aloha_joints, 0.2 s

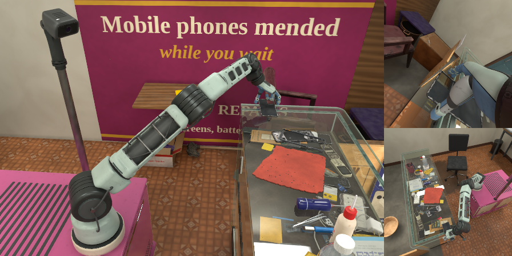R joints -29 54 48 49 -72 73 69, 910 515 5, 1 -1 -100, 100 0 1, 81, tips 12 -10 103, 20 89 104, 5 89 106, -8 34 55, -18 33 50. Camera 683 -787 663, -8 84 -53, 100 9 -1
[-0.500, 0.941, 0.837, 0.864, -1.257, 1.273, 1.205, 1.00, 0.012, -0.010, 0.103, 0.020, 0.089, 0.104, 0.005, 0.089, 0.106, -0.008, 0.034, 0.055, -0.018, 0.033, 0.050]

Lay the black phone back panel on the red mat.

[-0.499, 0.941, 0.837, 0.865, -1.256, 1.273, 1.205, 0.84, 0.012, 0.005, 0.104, 0.020, 0.076, 0.105, 0.005, 0.079, 0.106, -0.008, 0.034, 0.056, -0.017, 0.033, 0.050]
